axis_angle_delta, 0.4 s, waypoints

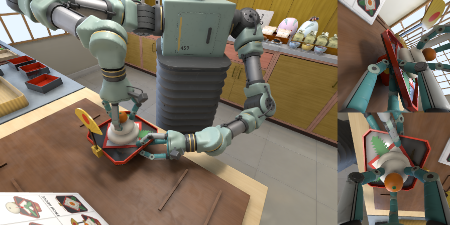R 405 -282 152, 2 0 -100, 44 -90 1, 52, tips 0 -31 146, 30 17 146, -31 18 146. L 454 -226 74, -5 -99 -12, -1 -12 99, 0, tips 0 12 144, 5 -4 148, -4 -4 145. Base. Camera 816 -183 515, -77 10 -63, 8 100 5

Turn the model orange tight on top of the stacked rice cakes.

right position: 0.0 -0.2 0.2; rotation: 0.01 0.99 -0.15 0.4; gripper: 3.6; thumb: 0.0 0.4 -0.1; index: -0.8 -0.4 -0.2; middle: 0.9 -0.5 -0.2
left position: 0.0 -0.1 0.0; rotation: -0.27 0.11 -0.96 0.2; gripper: 3.9; thumb: 0.0 -2.5 -1.7; index: -3.7 2.2 -3.8; middle: 3.2 2.0 -3.3
base: 0.0 0.1 0.0
